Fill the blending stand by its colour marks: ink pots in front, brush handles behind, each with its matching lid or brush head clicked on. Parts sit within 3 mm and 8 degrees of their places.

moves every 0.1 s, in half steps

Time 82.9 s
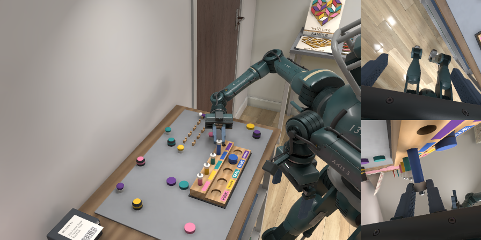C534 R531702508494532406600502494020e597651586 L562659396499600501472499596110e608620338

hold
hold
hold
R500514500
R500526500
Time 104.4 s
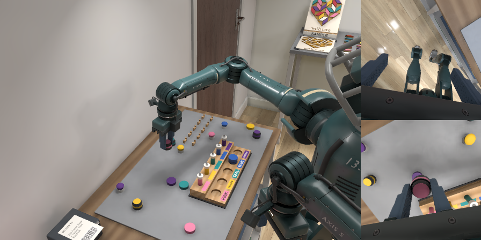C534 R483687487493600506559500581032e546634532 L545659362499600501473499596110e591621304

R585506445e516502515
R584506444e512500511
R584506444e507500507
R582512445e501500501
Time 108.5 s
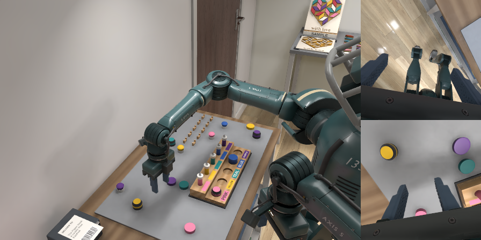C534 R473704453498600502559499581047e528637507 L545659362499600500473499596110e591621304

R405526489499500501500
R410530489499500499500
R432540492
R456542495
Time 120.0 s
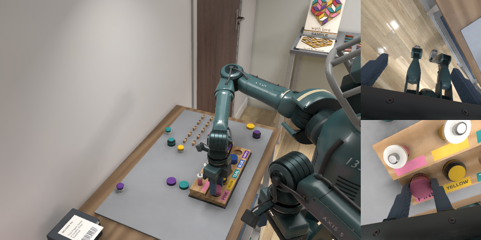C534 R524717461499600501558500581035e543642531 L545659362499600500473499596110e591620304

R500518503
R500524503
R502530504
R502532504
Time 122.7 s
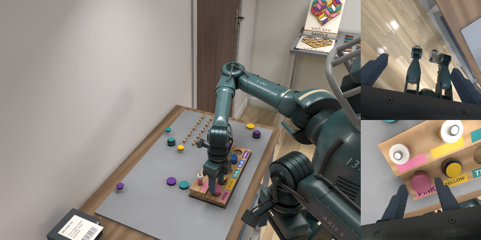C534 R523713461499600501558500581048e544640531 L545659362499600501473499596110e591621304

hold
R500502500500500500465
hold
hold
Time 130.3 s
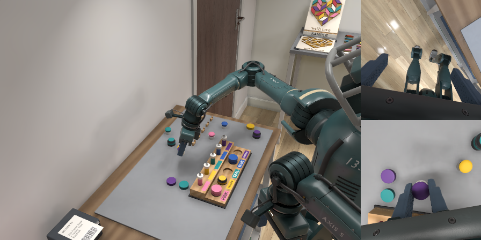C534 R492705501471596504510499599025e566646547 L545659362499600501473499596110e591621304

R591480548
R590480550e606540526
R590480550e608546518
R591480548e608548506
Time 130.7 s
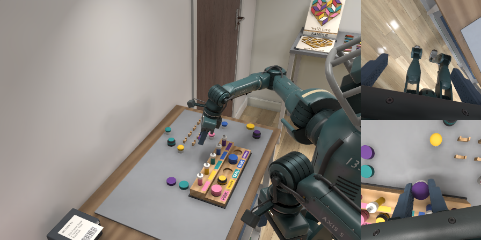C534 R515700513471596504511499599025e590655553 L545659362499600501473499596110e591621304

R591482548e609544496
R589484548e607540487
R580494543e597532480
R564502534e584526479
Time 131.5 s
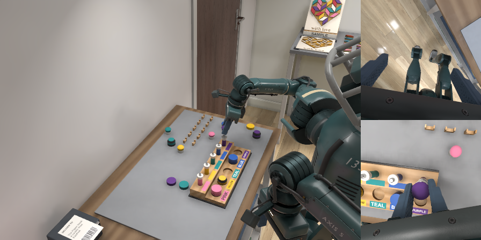C534 R537698524473596504511498599025e619666549 L545659362499600501473499596110e591621304

hold
hold
R500512500
R499522501
R499526501
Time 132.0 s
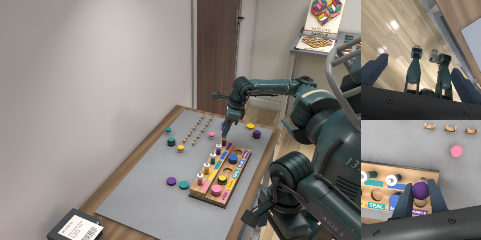C534 R537700524473596505511498599025e620665548 L545659362499600501473499596110e591621304

R500526500
R500522500
R503524500e506508497
R503530503
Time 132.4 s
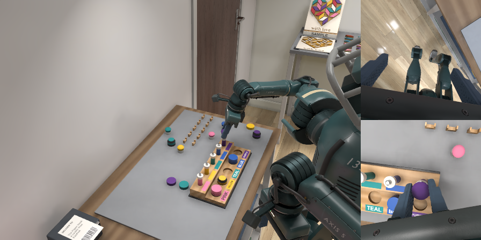C534 R537702524471596505511498599025e621666548 L545659361499600501473499596110e591620304

R502532504
R503530503
hold
hold
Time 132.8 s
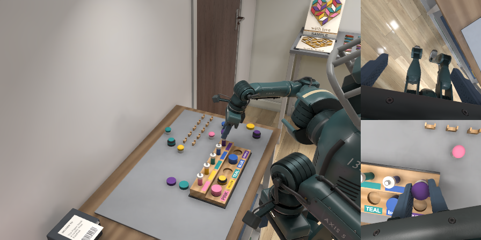C534 R537703524470595505511498599026e622666548 L545659361499600501473499596110e591621304

hold
R501514501
R501502501498500493513
R500500500498500496500
hold
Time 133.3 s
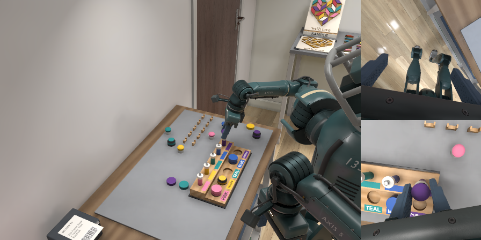C534 R537703525472596504510498599030e621666548 L545659362499600500473499596110e591621304

hold
R500498500
hold
hold
hold
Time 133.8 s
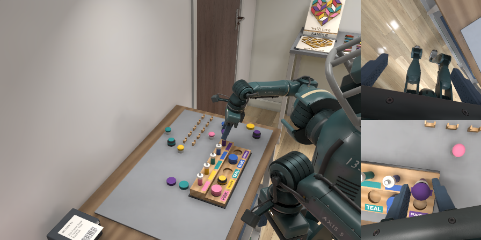C534 R537703524473596504511499599039e621665548 L545658362499600501473499596110e591621304

R508468500e499506499
R514440499e497508500
R500456500
R480486501
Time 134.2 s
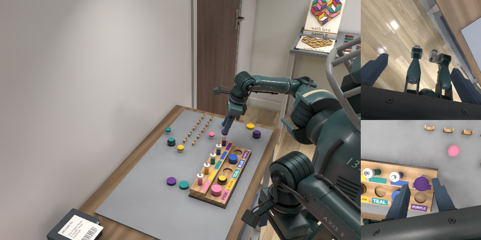C534 R537694524472596504511499599039e619666548 L545658362499600501473499596110e591620304

R482500502
hold
R500500500
R500500500500500500474
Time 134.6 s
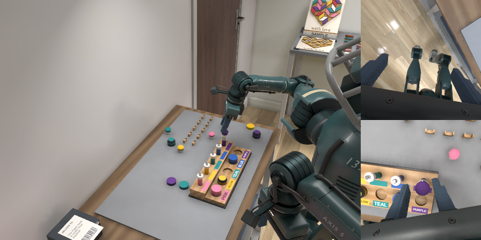C534 R536694524473596504511499599039e617665549 L545659362499600501473499596110e591620304

hold
hold
hold
hold
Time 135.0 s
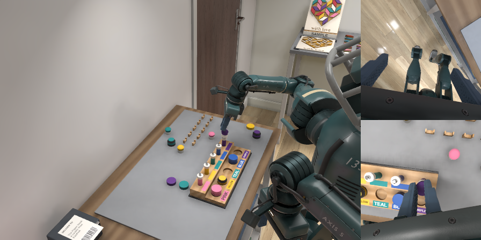C534 R536694524473596504511499599013e617665549 L545659362499600501473499596110e591620304

hold
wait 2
R500512500
R500522500
R499526501
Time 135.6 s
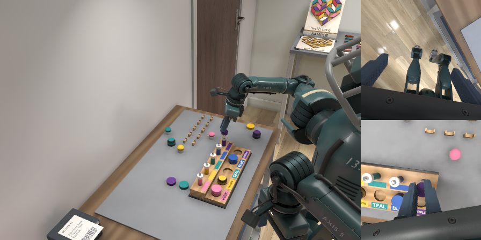C534 R535696524472596504511498599013e618665549 L545658362499600501473499596110e591620304

R501530501
R501538501
R502546504e511506497
R503540503e508506497
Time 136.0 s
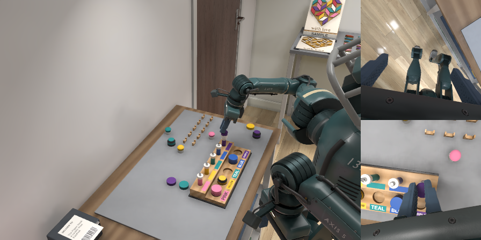C534 R535697525470595505511498599013e619665549 L545659361499600501473499596110e591620304

Re506506497
hold
hold
R500510500
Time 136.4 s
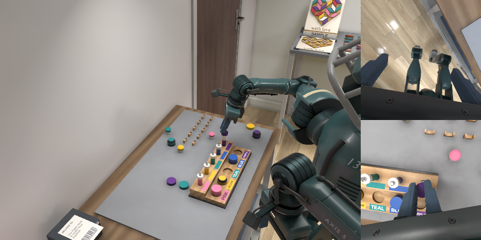C534 R536697525471596505511498599013e619665549 L546659361499600501473499596110e591621304

R501480499
R497458500e479498505
R501450499e478500504
R501470499
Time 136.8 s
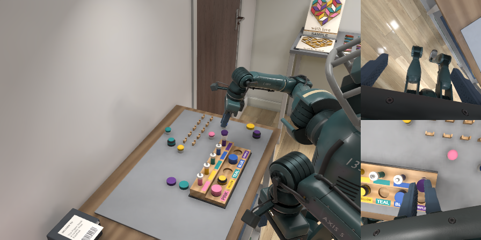C534 R536690524473596504511499599013e615665550 L545658362499600501473499596110e591621304

hold
hold
R500500500
B500500499
B504505490
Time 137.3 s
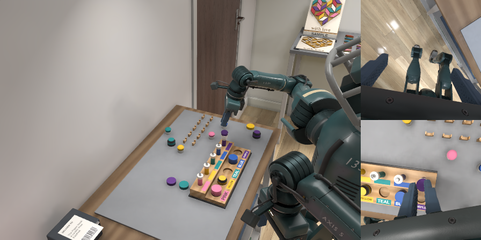C534 R536689525473596504511499599013e615664550 L545658362499600500473499596110e591621304

B510513475
B516520462
B519523457
B518521460
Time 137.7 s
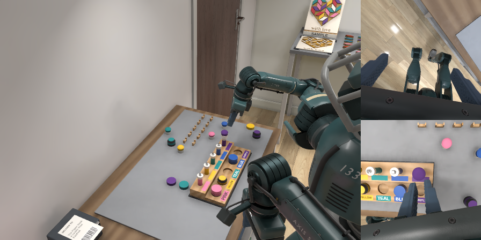C534 R543689524473596507522499597013e624664542 L533659361499600501484499599110e575621299

B512515471
B505506487
hold
hold
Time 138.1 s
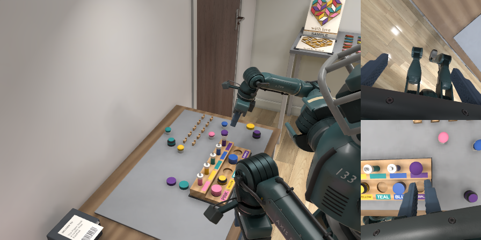C534 R546689524474596508526499597013e628664537 L530658362499600501488499599110e566621298

hold
hold
hold
hold
R475500507498504496536
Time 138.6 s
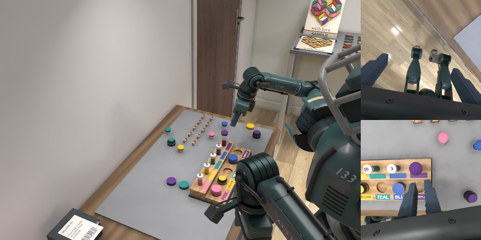C534 R546689524474596508526499597013e628664537 L530659362499600501488499599110e566621298

R447504514498510493500
R424516518498514490500
R413528521498514490500
R410534524497514492500
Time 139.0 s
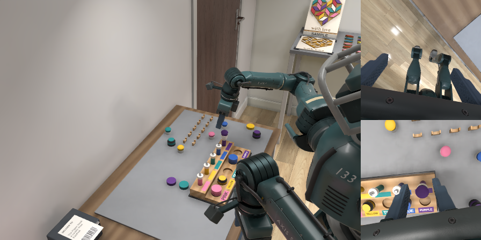C534 R530692528481598509535498594044e611656543 L530659362499600501488499599110e566621298

R410536524495514490500
R409536523495514490500
R408536521497514492500
R409536523497514492500
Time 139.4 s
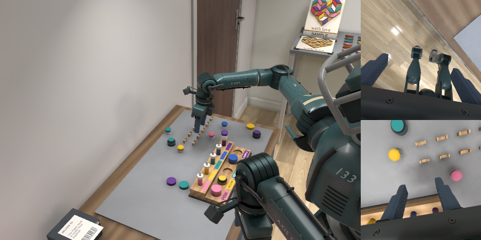C534 R510700533490599507544498590049e590649543 L530659362499600501488499599110e566621298

R409536523494516492500
R409538523494514492500e397478468
R412538522495514493500e396482459
R427538517495514493500
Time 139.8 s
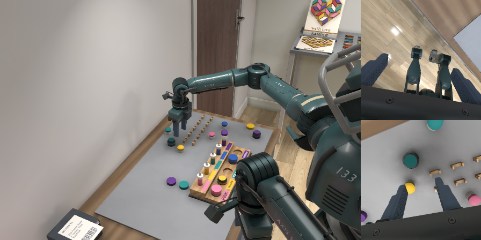C534 R490709537497600503554499584049e567644537 L530659362499600501488499599110e566620298

R445534512497512494500
R469522507499506499500
hold
hold
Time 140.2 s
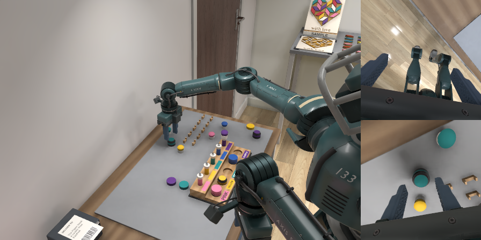C534 R483714539500600501558499581049e557645531 L530659362499600501488499599110e566620298

hold
R500524503
R500546503
R500544500
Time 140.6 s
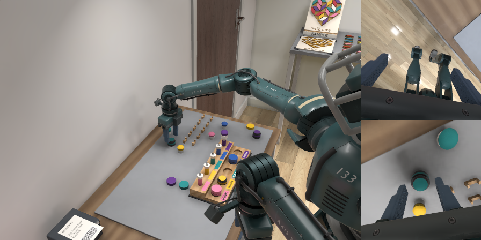C534 R483719539500600502558499581049e556647531 L530659362499600501488499599110e566620298

R500528500
R500512500
hold
R500500500
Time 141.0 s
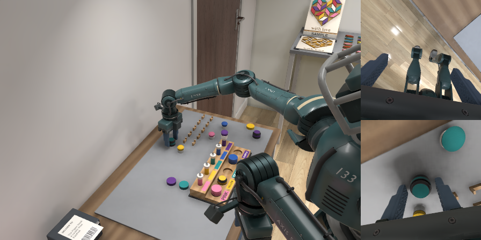C534 R483722539500600502558499581049e556648530 L530659362499600501488499599110e566620298

R500500500499500499460
R500500500499500499460
R500502500500500500460
R500502500500500500461
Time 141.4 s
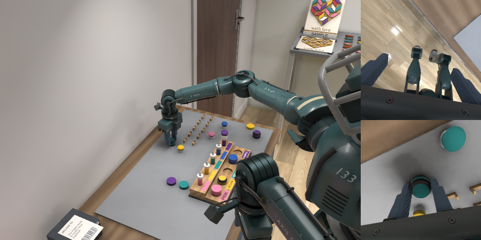C534 R483722539500600501558499581033e555648530 L530659362499600501488499599110e566620298

hold
hold
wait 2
R501474501
R503444500
